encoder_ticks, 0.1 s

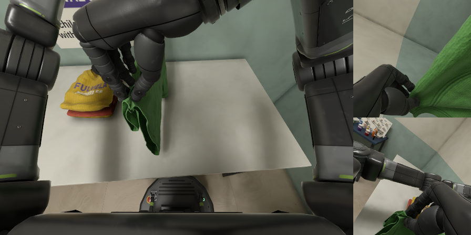R joints 104 18 -47 121 -79 74 -155, 267 75 327, -4 29 -96, 6 96 29, 1, tips 14 35 125, 21 51 126, 6 51 126, -12 48 122, -28 49 110. L joints 105 19 -52 47 104 -74 -66, 686 76 326, 44 -30 -85, 0 94 -33, 0, tips 15 -41 125, 20 -57 125, 1 -51 127, -13 -47 122, -28 -49 109. Torso joints 191. Base. Head 0 50. Camera 144 1 459, 52 0 -86, 0 -100 0
3231,2257,1517,3424,1148,2889,285,1,14,35,125,21,51,126,6,51,126,-12,48,122,-28,49,110,3238,2268,1460,2588,3230,1207,1300,0,15,-41,125,20,-57,125,1,-51,127,-13,-47,122,-28,-49,109,191,0,0,2048,2049,2617

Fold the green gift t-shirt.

3211,2282,1519,3448,1164,2900,278,0,20,71,108,19,29,116,5,40,120,-12,48,122,-28,49,110,3224,2258,1451,2603,3220,1226,1314,0,20,-76,106,20,-40,118,5,-38,120,-13,-47,122,-28,-50,109,191,0,0,2048,2051,2617
